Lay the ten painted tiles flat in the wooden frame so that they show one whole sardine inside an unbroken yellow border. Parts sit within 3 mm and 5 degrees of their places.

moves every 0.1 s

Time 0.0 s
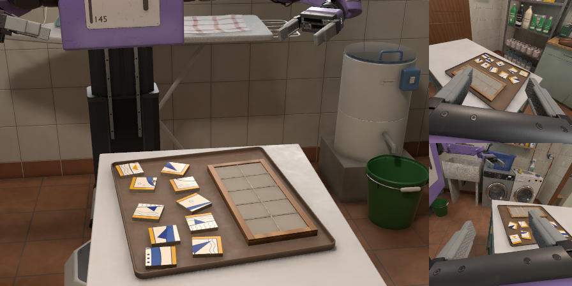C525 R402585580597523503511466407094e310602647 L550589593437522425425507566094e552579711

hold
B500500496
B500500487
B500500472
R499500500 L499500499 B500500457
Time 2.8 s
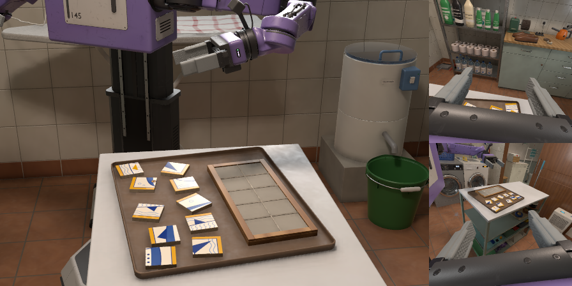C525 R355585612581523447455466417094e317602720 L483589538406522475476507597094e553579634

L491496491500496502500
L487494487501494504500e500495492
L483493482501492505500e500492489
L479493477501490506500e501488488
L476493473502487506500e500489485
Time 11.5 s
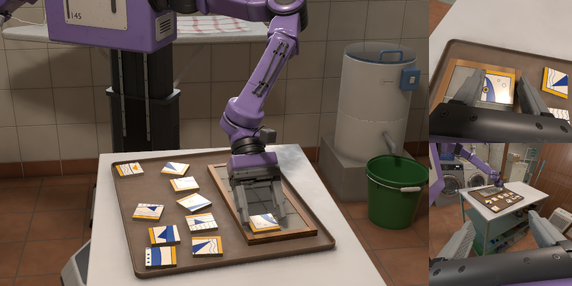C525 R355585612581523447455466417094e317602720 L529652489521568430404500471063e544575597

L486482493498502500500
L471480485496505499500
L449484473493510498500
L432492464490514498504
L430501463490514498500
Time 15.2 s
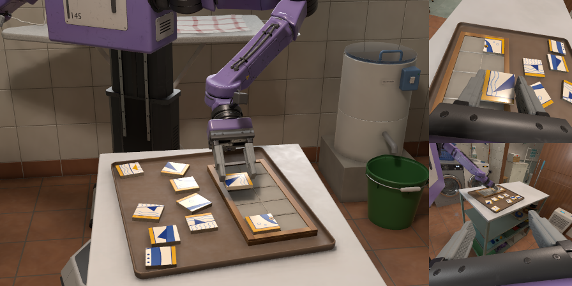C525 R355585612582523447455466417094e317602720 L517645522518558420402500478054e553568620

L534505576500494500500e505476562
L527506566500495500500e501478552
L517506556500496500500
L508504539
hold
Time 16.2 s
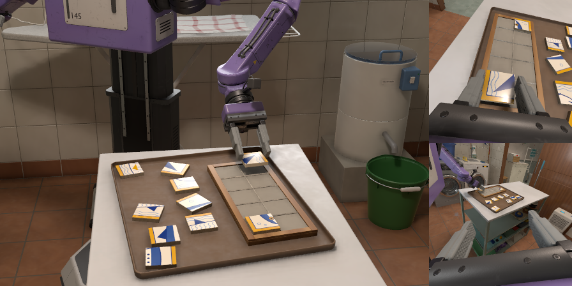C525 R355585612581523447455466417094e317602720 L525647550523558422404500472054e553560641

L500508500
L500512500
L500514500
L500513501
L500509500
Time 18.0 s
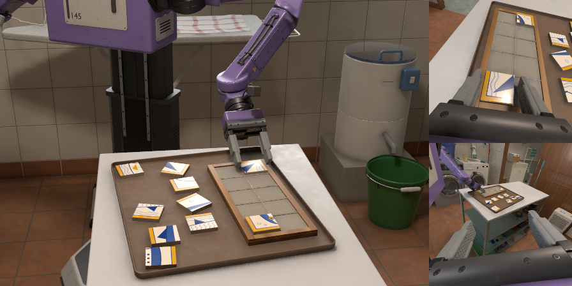C525 R355585612581523447455466417094e317602720 L525651550523558422404500471063e553562638

L506483466501491500500
L491485458502483501500
L470488461503476501504
L446491479504470502500
L432494500505466502500
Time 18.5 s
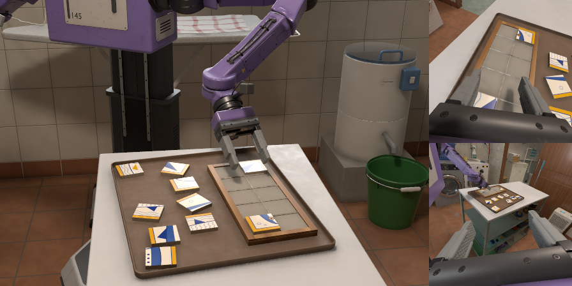C525 R355585612581523446455466417094e317602720 L521646537538560429412500452067e553568623

L429497523505464503500
L434500540505463503500
L442503546504462504500
L449505543504462504500e445519432
L452508532503463504500e442518441
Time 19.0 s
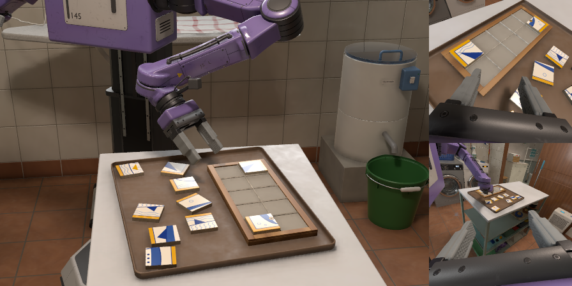C525 R355585612581523446455466417094e317602720 L497646547562565457443500418067e538577589

L453509521503465504500e444516451
L459510513502471504500e451511462
L467508508501478503500e462505473
L480505505501486502500
hold
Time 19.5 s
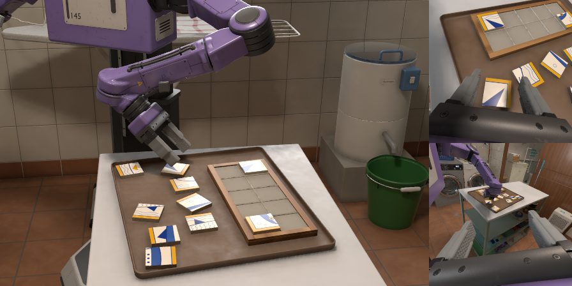C525 R355585612581523447455466417094e317602720 L483649552570569482476500403067e522581574

L496501501
hold
hold
hold
L500504500
L500508500
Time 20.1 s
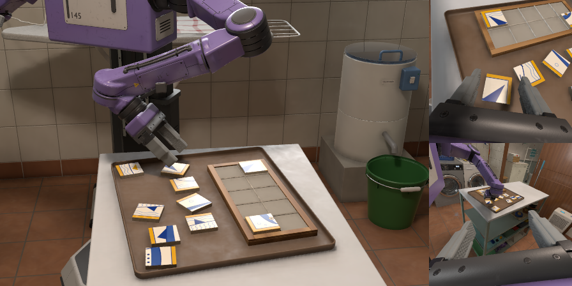C525 R355585612581523447455466417094e318602720 L482649552570569485478500402067e520581573

L500513500e498504499
L500516500e496504498
L500515500
L500513500
L500509500
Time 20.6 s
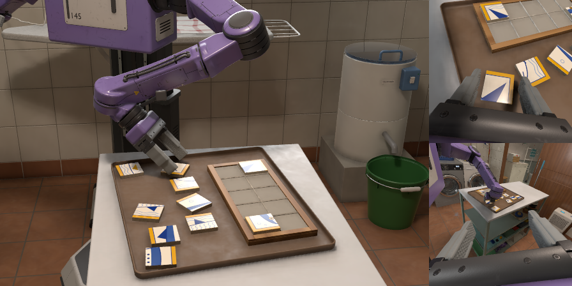C525 R355585612581523447455466417094e317602720 L482654552570569485478500402067e519583573

L500505500500500500479
hold
L500501500
hold
L500500500
L500494500
L501487500500501500500
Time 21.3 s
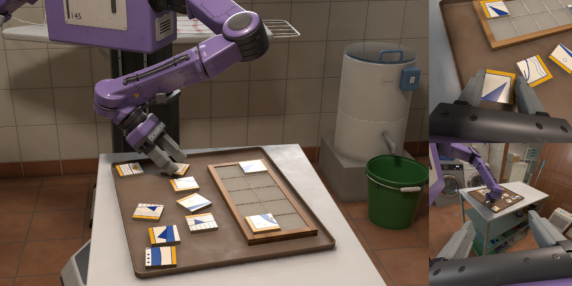C525 R355585612581523447455466417094e317602720 L482656552570569485478500402054e519584573

L503482499500506500500
L506481498500514500500
L511482495500527500500
L514484491500539500500
L512486476500549500500
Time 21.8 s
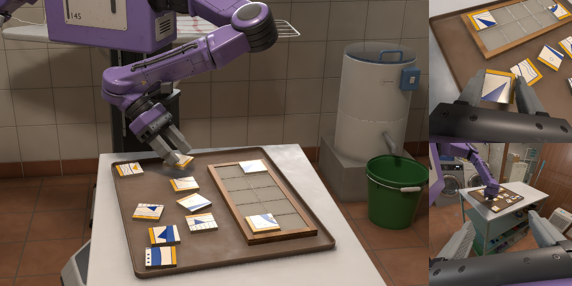C525 R355585612581522447455466417094e317602720 L484650551567570474463500407054e525578576

L509489459500554500500
L512491446500557500500
L519492443499559500500
L531494455499559501500
L540495475499559501500e552481612
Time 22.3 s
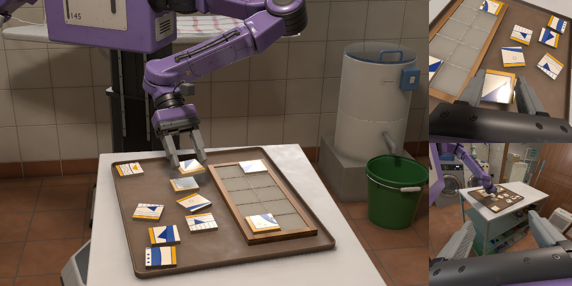C525 R355585612581523447455466417094e317602720 L491646533530570435409501459054e545574600

L540496502500559501500e537475618
L534497526499559501500e521463606
L522497538499554502500
L510496540498548502500
L503496536498543501500
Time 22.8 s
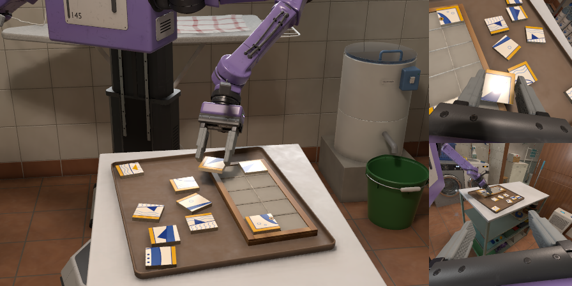C525 R355585612581523447455466417094e317602720 L502646539483571432403500525054e553561635

L503498524498539501500
L505500513499536501500e481443460
L508501505500534501500e481458454
L509503501500535501500e483474455
L512504501501540500500e487490457
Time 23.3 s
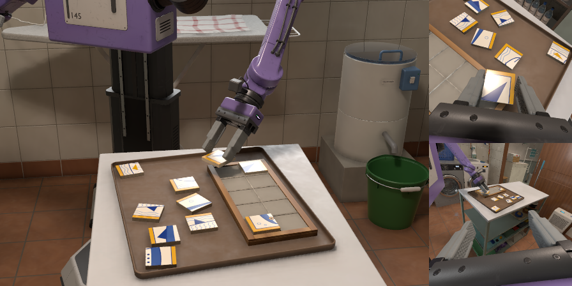C525 R355585612581523446455466417094e318602720 L503645546452569446426501567054e548542624

L515505501501543500500e491503459
L515506502501540500500e495511466
L513506502501531500500
L508504502501519500500
hold
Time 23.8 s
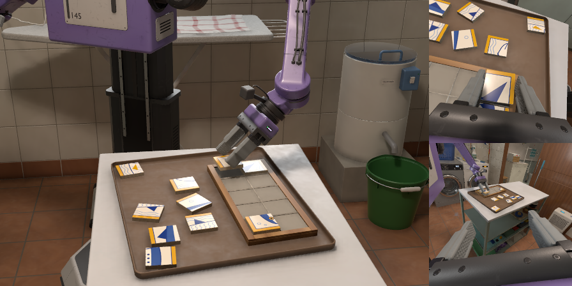C525 R355585612581523446455466417094e318602720 L508647546432569477468500595054e546544612

hold
hold
hold
hold
L500504500
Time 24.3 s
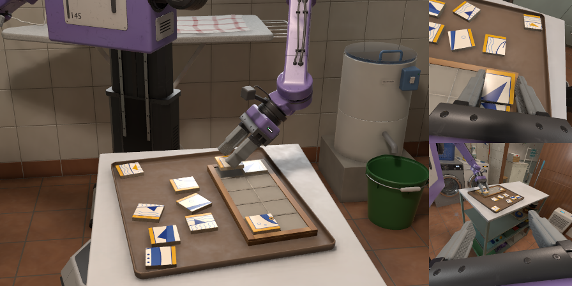C525 R355585612581523447455466417094e317602720 L509648547431570479471500596054e546545612

L500508500500501500500
L500512501
L500514500
L500512500
L500510500
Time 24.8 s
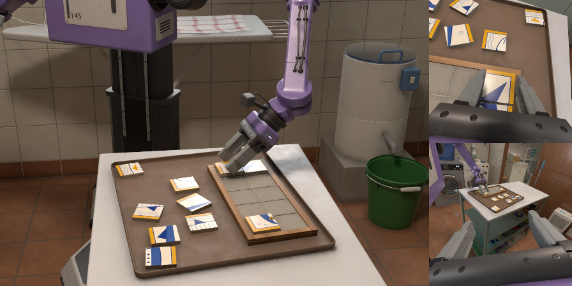C525 R355585612581523447455466417094e317602720 L509651547431569480472500596054e547548611

hold
hold
hold
hold
L500501500500500500510
L500501500500500500509
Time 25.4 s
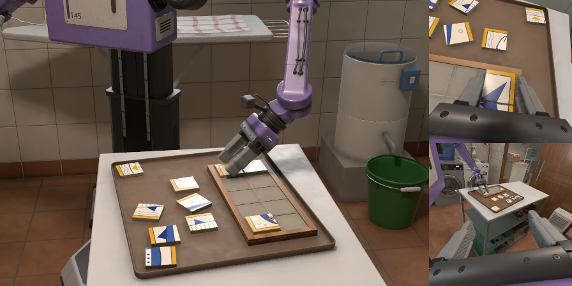C525 R355585612581523447455466417094e317602720 L509653547431569480472500596054e547549610

hold
hold
L500498500
L500493500
L496487498
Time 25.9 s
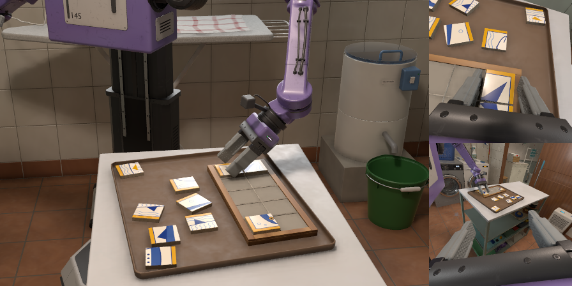C525 R355585612581523447455466417094e317602720 L509652547431569480472500596063e547549610

L479481489500498500500
L458481479500497500500
L440490469500496500500
L434502467500495501500
L449506473
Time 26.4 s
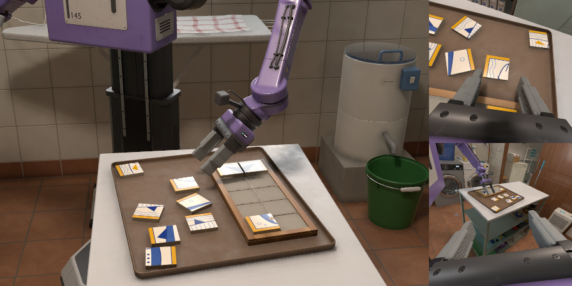C525 R355585612581523446455466417094e317602720 L495648539432570478469500595063e546549608

hold
L488502492
hold
hold
hold
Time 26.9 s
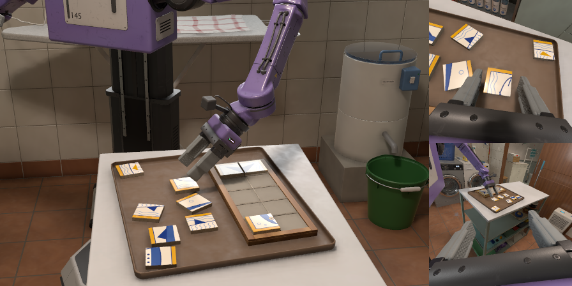C525 R355585612581523447455466417094e317602720 L487649535432569476466500594063e546554605

L499504500
L500508500e503509502
L500513501e504514502
L500516500e504518501
L500516500e503517500
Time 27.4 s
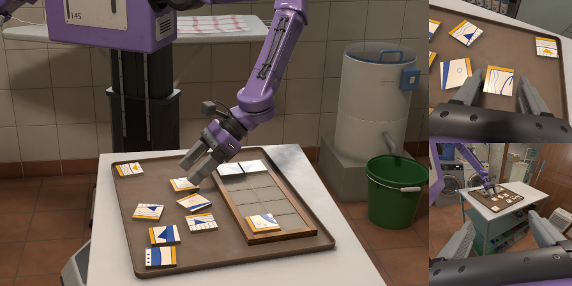C525 R355585612581523447455466417094e317602720 L487653535432569476466500594063e547557605

L499514500e502515499
L500509500e502509501
L500505500500500500483e501507500
Le501504501
hold
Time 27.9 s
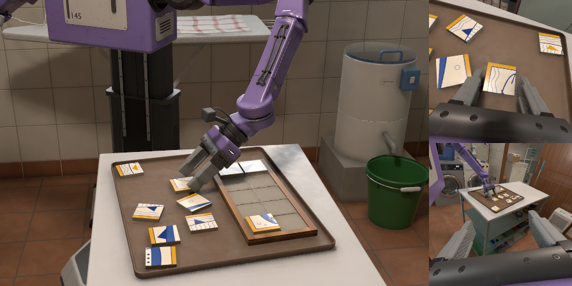C525 R355585612581523447455466417094e317602720 L487656534432569476466500594063e548561605

hold
hold
hold
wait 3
L500493500
L501487499500499500500
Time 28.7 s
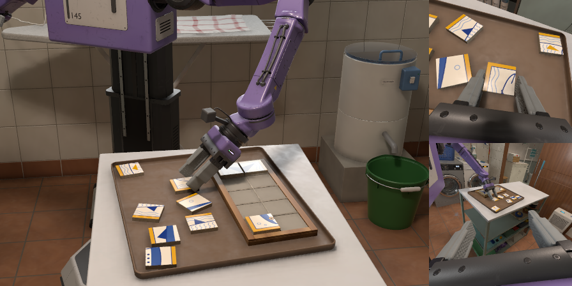C525 R355585612581523447455466417094e317602720 L487656535432569476466500594054e548561605

L506481495500494499500
L514480489500488499500
L528479477500476498500
L540480467501466498500
L551482458502456497500
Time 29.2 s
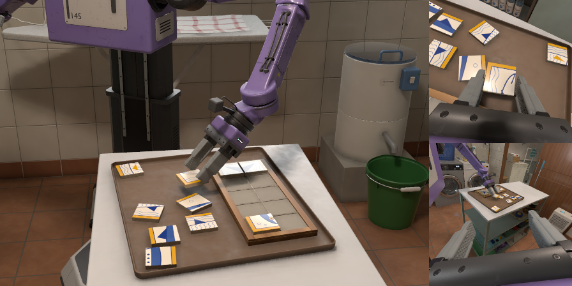C525 R355585612581523447455466417094e317602720 L492649531436570467454500589054e548554608

L558486454502451497500
L561490452503448497500
L564493452503447497500
L565496451503447498500
L563498453502449498500
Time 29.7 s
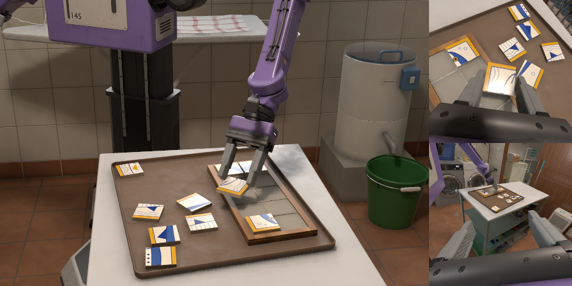C525 R355585612581523446455466417094e317602720 L517645513474574438408499538054e543545605

L550499460501458499500e481494472
L536500472501469499500e496509487
L525502482501478499500e511524502
L520504488502483500500e518531509
L517504490503486500500e517533509
